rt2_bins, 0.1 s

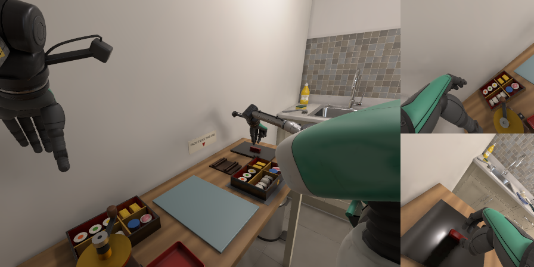R 672 -565 66, 0 0 -100, 10 -99 0, 18, tips 15 31 124, 25 65 126, 6 64 125, -10 40 65, -22 39 59. L 541 301 348, 1 0 -100, -100 0 -1, 96, tips 15 12 123, 21 -106 124, 4 -106 125, -13 -107 122, -28 -104 102. Camera 130 309 488, 71 -61 -34, -66 -75 -5

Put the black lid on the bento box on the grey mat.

0 128 128 127 128 128 128 181 128 128 128 128 128 128 128 128 128 128 128 128 128 128 128 128 128 128 128 128 128 0 128 128 128 128 128 128 128 128 128 128 128 128 128 128 128
